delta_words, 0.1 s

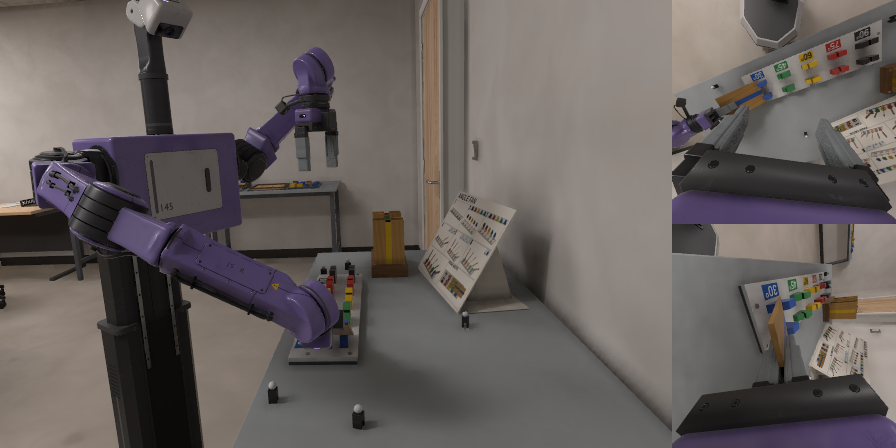R -41 366 845, 6 50 86, 4 -86 50, 9. L -43 64 1071, 0 100 0, 58 0 82, 94. Base. Camera 472, -1 19 98, 100 5 0

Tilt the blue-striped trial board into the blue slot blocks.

R down 1 away 2 close 8 L right 0 B500500500
